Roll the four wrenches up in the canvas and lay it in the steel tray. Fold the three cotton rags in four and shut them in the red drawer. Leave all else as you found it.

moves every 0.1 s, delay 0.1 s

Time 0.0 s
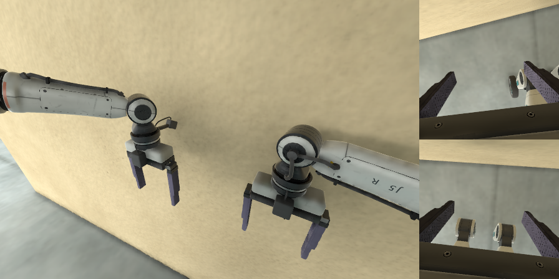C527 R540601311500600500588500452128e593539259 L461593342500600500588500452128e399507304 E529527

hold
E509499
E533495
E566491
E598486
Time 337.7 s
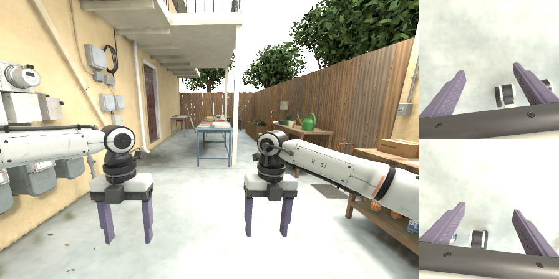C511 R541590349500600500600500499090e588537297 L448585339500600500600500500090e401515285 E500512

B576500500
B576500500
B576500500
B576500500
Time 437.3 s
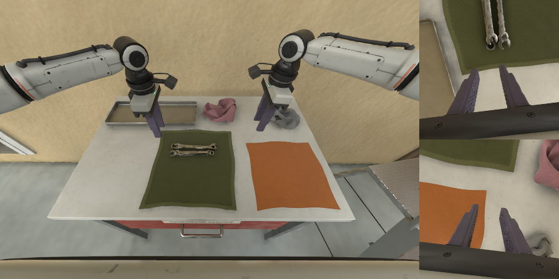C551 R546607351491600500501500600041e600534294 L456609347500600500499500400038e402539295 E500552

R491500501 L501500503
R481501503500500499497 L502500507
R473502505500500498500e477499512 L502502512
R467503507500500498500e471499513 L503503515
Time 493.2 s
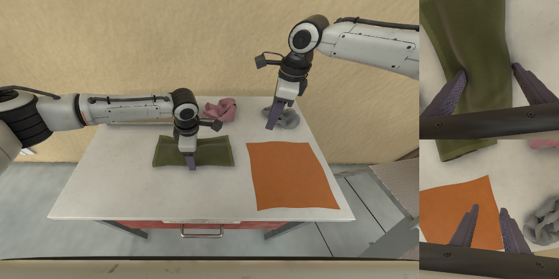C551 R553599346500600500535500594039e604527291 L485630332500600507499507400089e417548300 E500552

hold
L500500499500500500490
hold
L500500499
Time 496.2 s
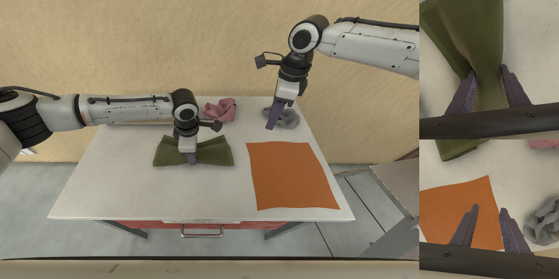C551 R553599346500600500535500594039e604527291 L485630332500600506500506400042e417548300 E500552

hold
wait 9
L500494500
L500487500
L500479500
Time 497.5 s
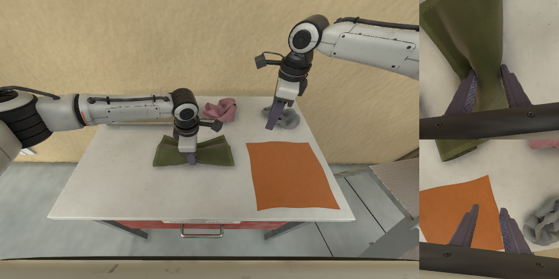C551 R553599346500600500535500594039e604527291 L485629332500600506500506400038e416547300 E500552

L498478500501500500490
L497478501501500500490
L495481501500500500490
L488483504
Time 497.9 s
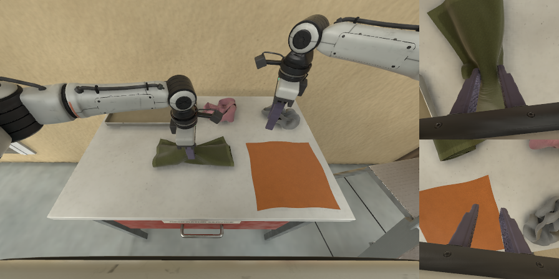C551 R553599346500600500535500594039e604527291 L485620332500600507499507400033e415544300 E500552

L481485506501500500490e484487495
L475487508501500500490e481489493
L473490509501500500486
L483495506
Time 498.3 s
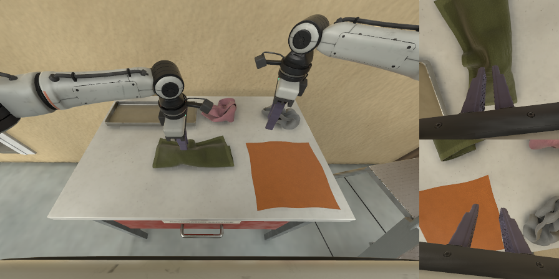C551 R553599346500600500535500594039e604527291 L476613335500600508500508400003e406539297 E500552

hold
hold
L503500499500500500509
L506500498500500500522
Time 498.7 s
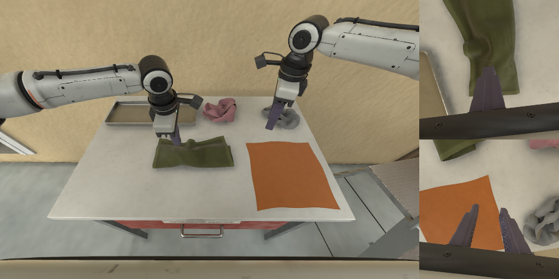C551 R553600346500600500535500594039e604527291 L473612336500600509499509400000e405539297 E500552

L510501497499500500500
L513502497499500500532
L513503496499500500500
L512503496499500500517
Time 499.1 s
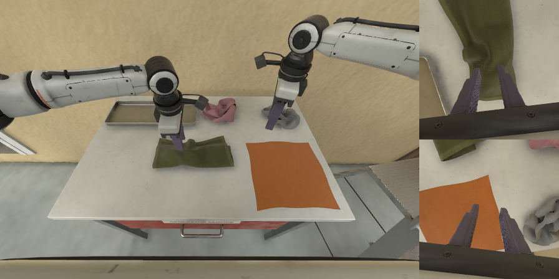C551 R553600346500600500535500594039e604527291 L477613334500600508499508400039e409539299 E500552

L511504496499500500500
L511505496499500500514
L509506496499500500500
L507507496499500500504
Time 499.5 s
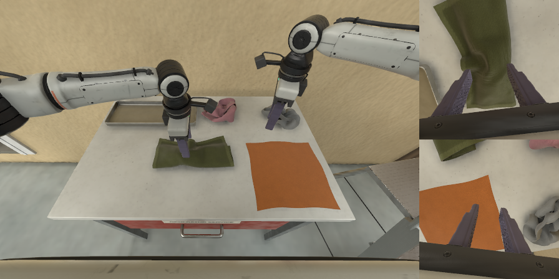C551 R553600346500600500535500594039e604527291 L482614333500600506499506400071e412540300 E500552

L505508497
L505509497500500500503
L504511498
L503512498
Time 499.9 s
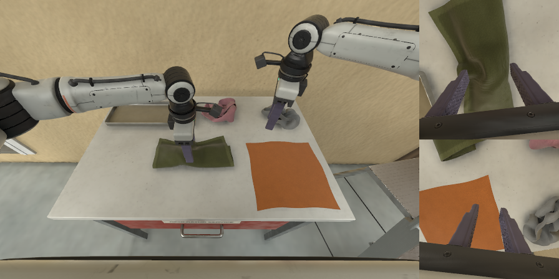C551 R553599346500600500535500594039e604527291 L484618331500600505500505400078e415542301 E500552

L502510498
L501507499
hold
L500501500
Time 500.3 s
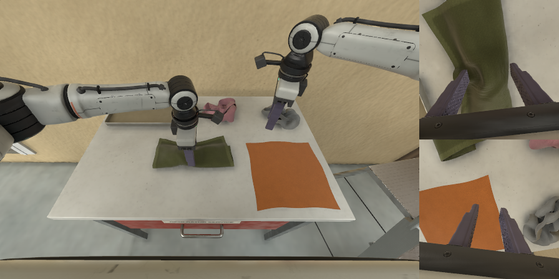C551 R553599346500600500535500594039e604527291 L485622331500600505499505400078e416545301 E500552

hold
hold
L500502500
L500505500
L500507500
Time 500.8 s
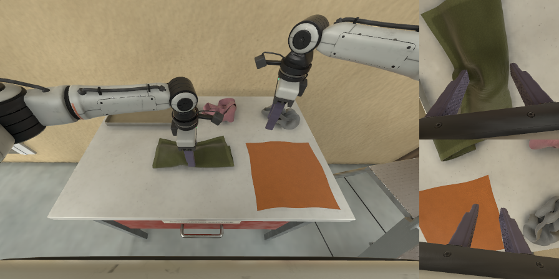C551 R553600346500600500535500594039e604527291 L485623331500600506499506400078e416545300 E500552

L500509500
L500510500
L500511500
L500511500
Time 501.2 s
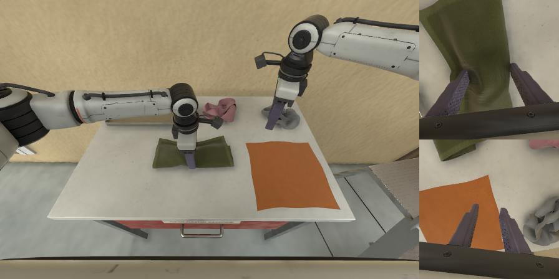C551 R553600346500600500535500594039e604527291 L485628331500600506499506400078e416547300 E500552

L500510500
L500507500
L500505500e502499501
L500504499
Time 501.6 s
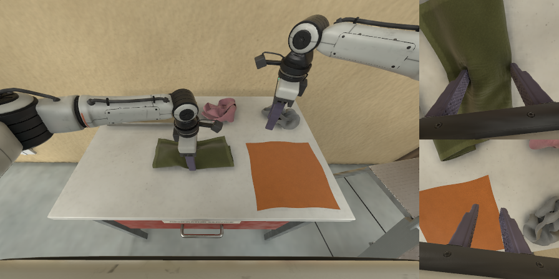C551 R553599346500600500535499594039e604527291 L485630331500600506499506400078e417548300 E500552

hold
hold
L500503500499500500497
L500504500499500500496
L500504500500500500509
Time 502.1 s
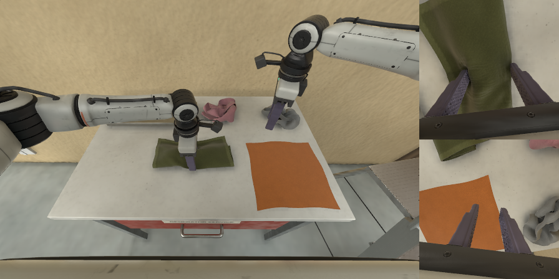C551 R553599346500600500535499594039e604527291 L485630331500600505499505400078e417548300 E500552

hold
hold
hold
L499503500500500500494
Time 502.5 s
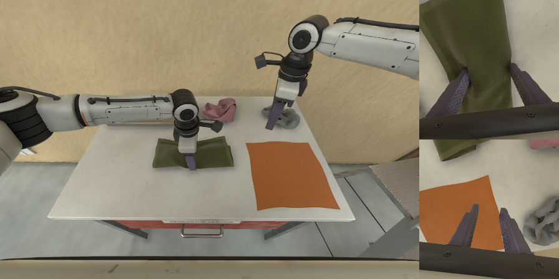C551 R553599346500600500535499594039e604527291 L485630331500600506499506400077e417548300 E500552

hold
L499504501500500500490
L500504501499500500490
L500504502499500500490
L499504502500500501490
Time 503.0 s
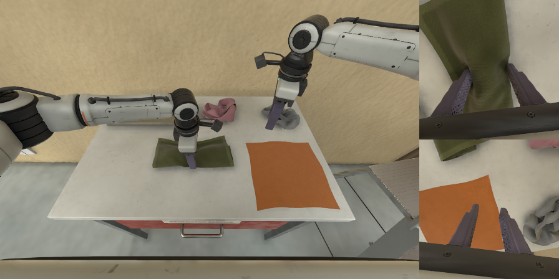C551 R553599346500600500535499594039e604527291 L486631331501600505499505400067e417548301 E500552

L499504502500500501490
L499504503500500500490
L499504503
L499504501500500500490
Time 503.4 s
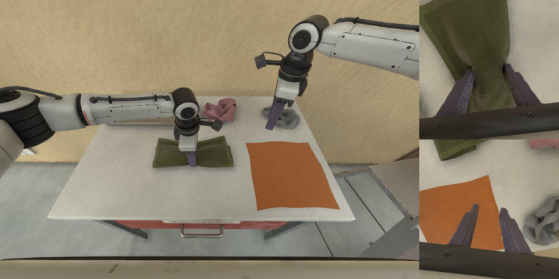C551 R553599346500600500535499594039e604527291 L486631332500600505499505400058e417548301 E500552

L499504502500500500490
L499505502500500500490
hold
hold
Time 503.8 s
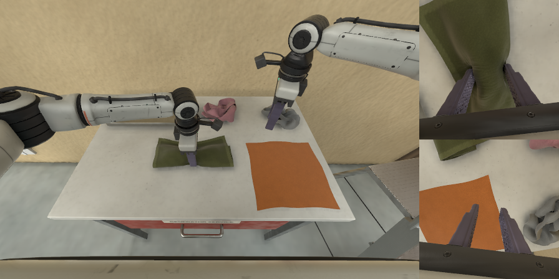C551 R553599346500600500535499594039e604527291 L486631333501600506499506400048e417548301 E500552

L498504500499500501495
hold
hold
hold
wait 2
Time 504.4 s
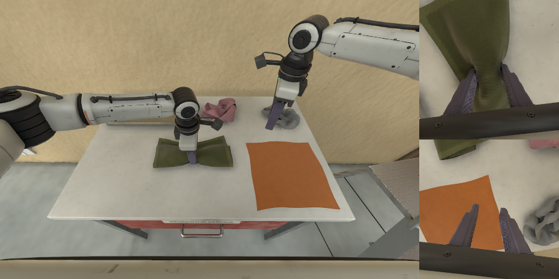C551 R553599346500600500535499594039e604527291 L486631333500600506499506400045e418548301 E500552

hold
L499505499499500500490
L499505499499500500490
L498504500500500500490
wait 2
L499505498499500501490
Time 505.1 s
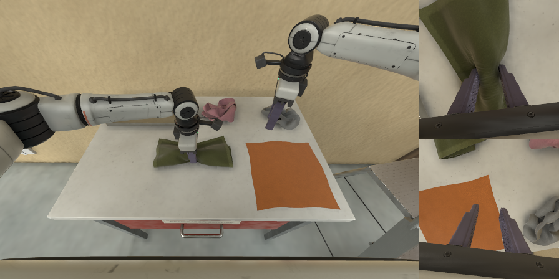C551 R553599346500600500535499594039e604527291 L486631333501600506499506400037e417548301 E500552

L499505498499500501490
L499504498498500500490
hold
L499505499499499500490
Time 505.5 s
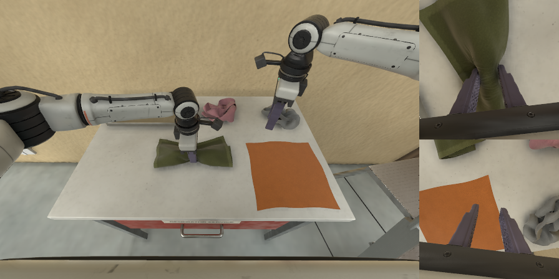C551 R553599346500600500535499594039e604527291 L486630333501600506499506400030e418548301 E500552

L499505498499500501490
L499505498499500501490
L499505498499500500490
L499505498499500500490
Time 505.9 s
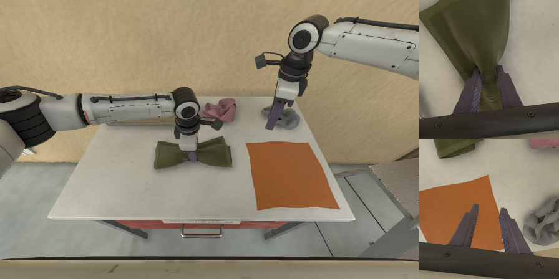C551 R553599346500600500535499594039e604527291 L486630333500600506499506400027e418548301 E500552

L499505498499500500490
hold
hold
hold
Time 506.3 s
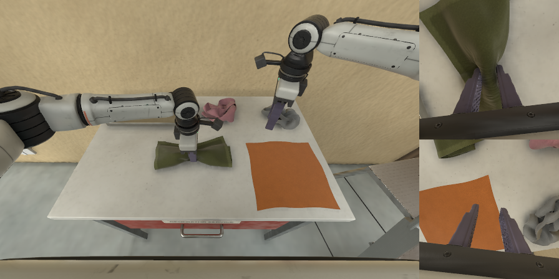C551 R553599346500600500535499594039e604527291 L486630333500600507499507400027e418548301 E500552

hold
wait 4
L499504498
L499503498
hold
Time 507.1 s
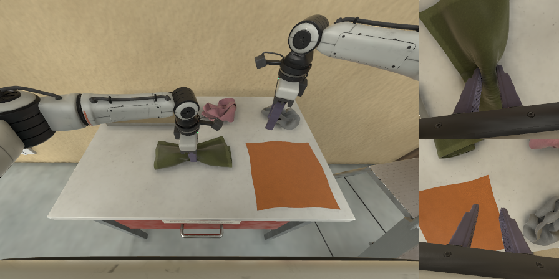C551 R553599346500600500535500594039e604527291 L486630333500600507499507400027e418548301 E500552

L499502498
L499501498
hold
L499501499
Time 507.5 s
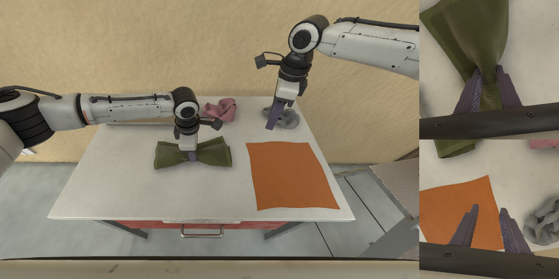C551 R553599346500600500535500594039e604527291 L486630333500600506499506400027e417548301 E500552

hold
L499501499
hold
L499501499499500500500
hold
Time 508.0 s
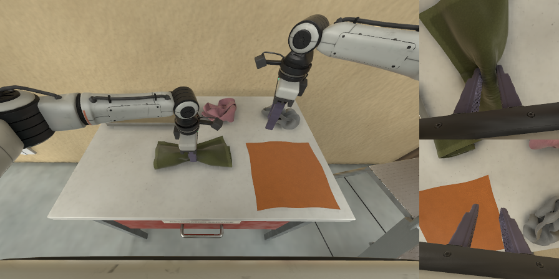C551 R553599346500600500535500594039e604527291 L486630333500600506499506400026e417548301 E500552

hold
hold
L499499500
L500498500
L500497500
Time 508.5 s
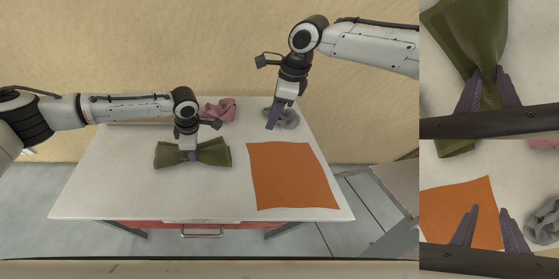C551 R553599346500600500535500594039e604527291 L485630333500600505499505400026e417548301 E500552

L500496500
L500496500
L500496500
hold
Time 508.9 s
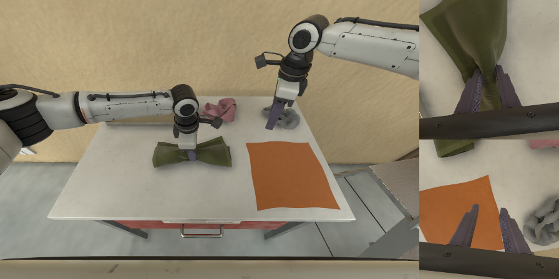C551 R553599346500600500535500594039e604527291 L485629333500600505499505400025e417547301 E500552

L500498500500500500490
L500500500500500500490
L500500500500500500490
L500500499500500500490
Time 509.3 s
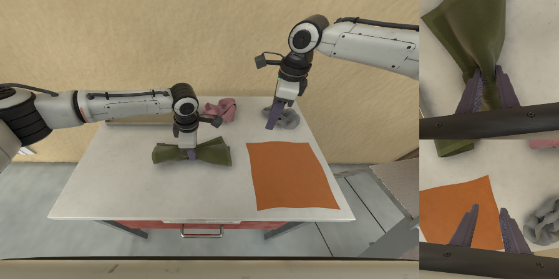C551 R553599346500600500535500594039e604527291 L485628333500600505499505400023e417547301 E500552

hold
L500501500499500500490
L500501500499500500490
L500501500500500500490
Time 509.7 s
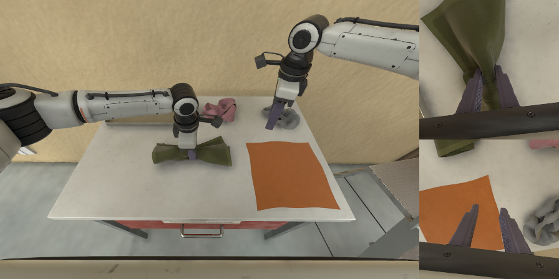C551 R553599346500600500535500594039e604527291 L485628333500600505499505400022e417547301 E500552

hold
hold
L500500500
L500499500
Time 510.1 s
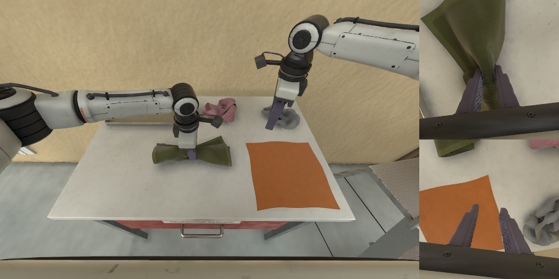C551 R553599346500600500535500594039e604527291 L485628333500600506499506400022e417547301 E500552

L500498500
L500497500
L500496500
L500496499
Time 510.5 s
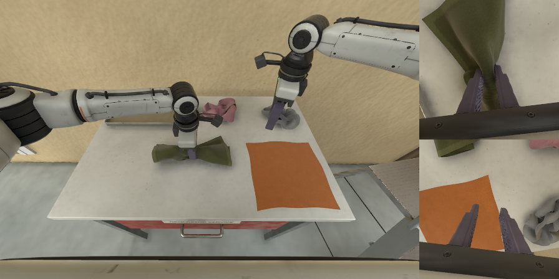C551 R553599346500600500535500594039e604527291 L485626333500600506499506400020e417546301 E500552

L500496499
L500496500500500500490
L500496500
L500497500
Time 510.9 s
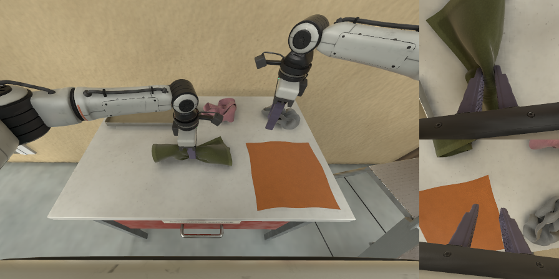C551 R553599346500600500535500594039e604527291 L485625333500600506499506400018e417546301 E500552

L500497500
L500498500
hold
hold
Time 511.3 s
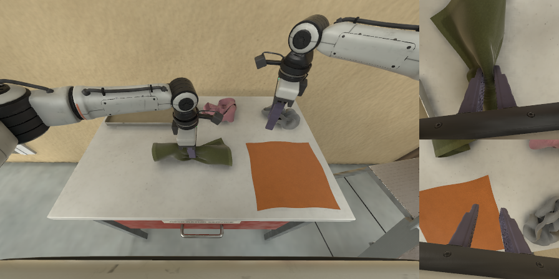C551 R553599346500600500535500594039e604527291 L485624333500600505499505400017e417546301 E500552

hold
hold
hold
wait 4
R493501497501498501507
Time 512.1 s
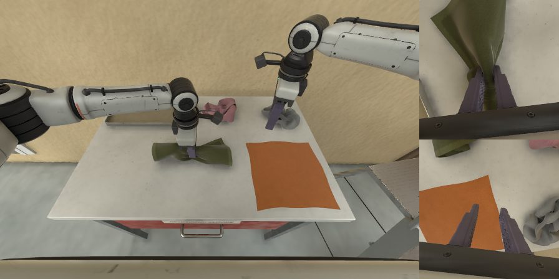C551 R553599346500600500535500594039e604527291 L485624333500600506499506400017e417546301 E500552

R486502494501497503518
R479504491501495505500 L500499500
R474506490502494506532
R470508488503493507500
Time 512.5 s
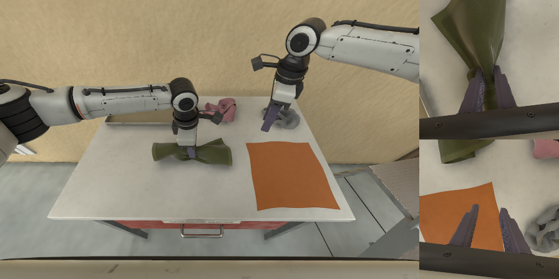C551 R546601343495600502529500596047e604529291 L485624333500600506499506400017e417546301 E500552

R469509488503492508527
R469512489502492508500e499508501
R470514489502492507513e499508501
R471515489503492507500e498509501
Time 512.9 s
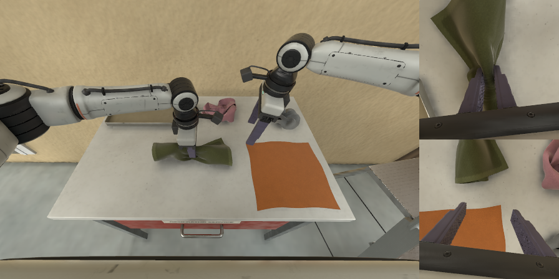C551 R533606338484599505518498598094e604533291 L485624333500600506499506400017e417546301 E500552

R473515491503492508507e498513501
R475516492502493507500e498513501
R476519492501494506505
R478521493501495505500
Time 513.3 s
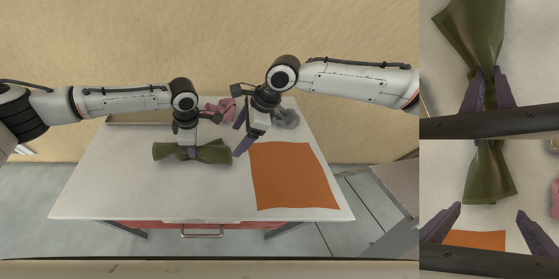C551 R521613334473596506507496600110e602538292 L485624333500600506499506400017e417545301 E500552

R481520494502497505500
R486517496501498504500
R490513497501498503500
R494507499
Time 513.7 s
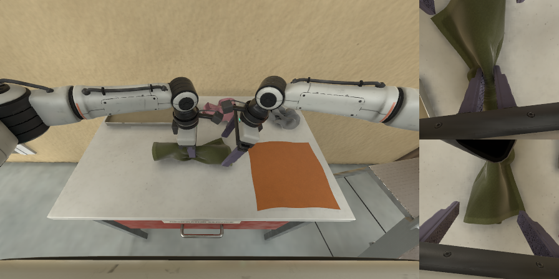C551 R514620332467594506503495600110e600543292 L485624333500600506499506400017e417545301 E500552

R498502499500499500503
R500500500500500500500
hold
hold
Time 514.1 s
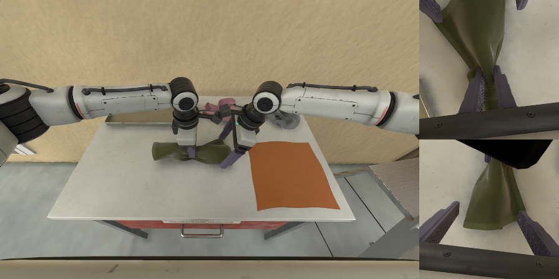C551 R512622332466594506502494600113e600544292 L485624333500600505499505400017e417545301 E500552

hold
hold
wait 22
R500502500
R500504500
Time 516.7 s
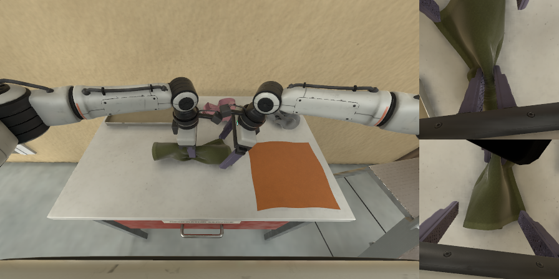C551 R512622332466594506502494600113e600544292 L485624333500600505499505400017e417545301 E500552

R499507500
R499509500
R499510499
R499509500
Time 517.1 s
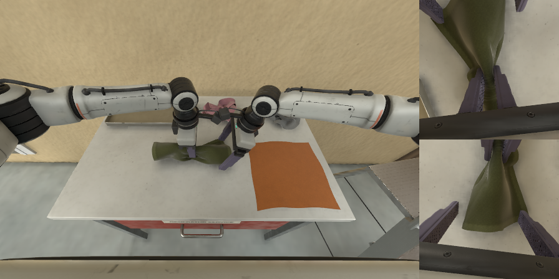C551 R512626332466594506502494600113e599546293 L485624333500600506499506400017e417545301 E500552

R499509500
R499509500
R499507500
R499505500
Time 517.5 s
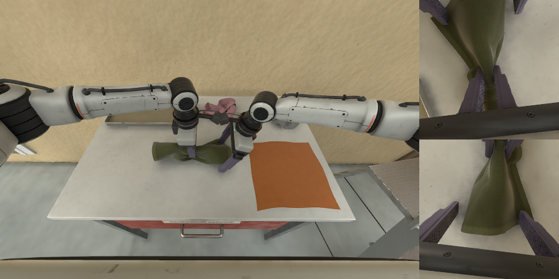C551 R512629332466594506502494600113e598548293 L485624333500600505499505400017e417545301 E500552

hold
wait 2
R500500500500500500494
hold
hold
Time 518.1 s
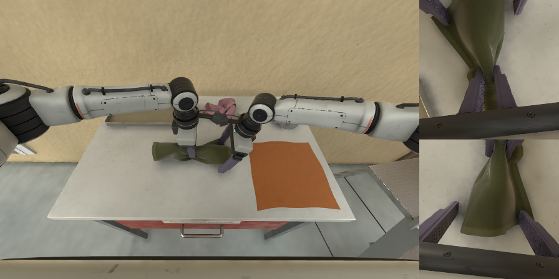C551 R511630332466594506502494600113e598548293 L485624333500600505499505400017e417545301 E500552

hold
hold
hold
R500500500500500500491
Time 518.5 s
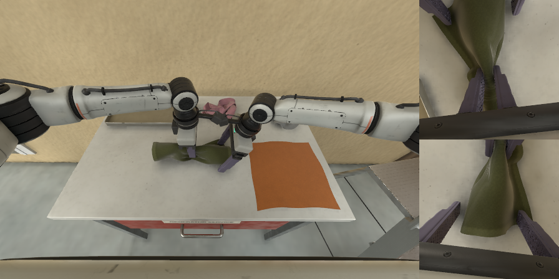C551 R511630332466594506502494600107e598548293 L485624333500600505499505400017e417545301 E500552

hold
hold
hold
R500500500500500500489
R500500501
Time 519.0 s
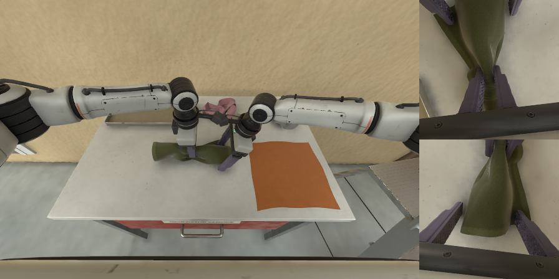C551 R511630332466594506502494600098e598548293 L485624333500600505499505400017e417545301 E500552

hold
hold
R500500500500500500490
hold
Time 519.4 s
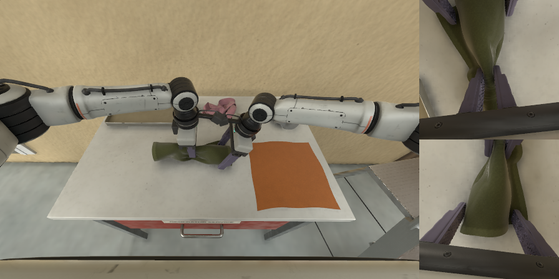C551 R511630332466594506502494600078e598548293 L485624333500600505499505400017e417545301 E500552

hold
hold
hold
hold
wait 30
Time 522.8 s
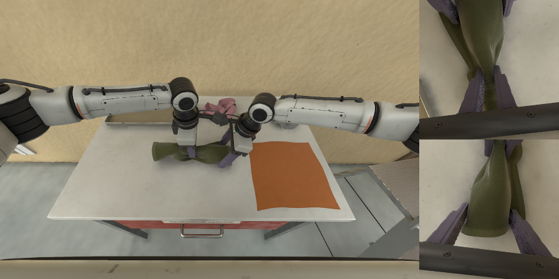C551 R511630332466594506502494600077e598548293 L485624333500600505499505400017e417545301 E500552

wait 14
R500500500500500500490
hold
hold
hold
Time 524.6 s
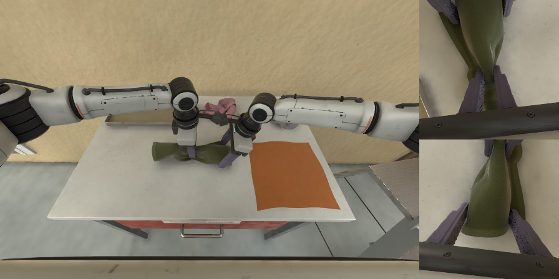C551 R511630332466594506502494600074e598548293 L485624333500600505499505400017e417545301 E500552

hold
R500500500500500500497
hold
hold
